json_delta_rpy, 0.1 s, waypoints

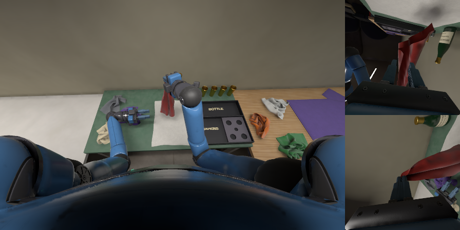R 532 28 514, 82 41 -40, -35 -18 -92, 2. L 490 166 246, 17 -98 -10, 99 17 0, 33. Base. Head 0 60. Camera 97 0 915, 50 0 -87, 0 -100 0

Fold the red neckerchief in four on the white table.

{"right": {"position": {"x": 0.9, "y": 0.0, "z": -0.4}, "rotation": {"roll": -0.3, "pitch": 0.6, "yaw": 0.0}, "grip": 0.00}, "left": {"position": {"x": 2.5, "y": -11.1, "z": -1.6}, "rotation": {"roll": -0.6, "pitch": 0.0, "yaw": -1.5}, "grip": 0.32}, "head": {"pan": -0.9, "tilt": -0.4}}
